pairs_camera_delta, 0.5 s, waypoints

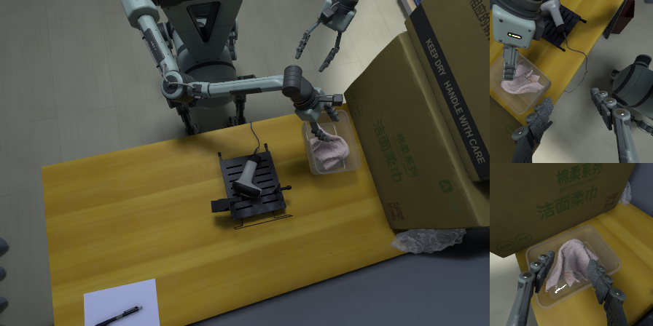R 268 -112 805, 61 37 70, -44 89 -9, 62. L 205 -319 780, -30 58 76, -86 -51 5, 70. Camera 886, 10 -26 -96

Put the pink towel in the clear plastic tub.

R: position x=-60 y=-13 z=-65 rotation rx=+0.4 ry=+0.0 rz=-0.4 | L: position x=+0 y=+0 z=+0 rotation rx=-0.5 ry=-0.5 rz=-0.2
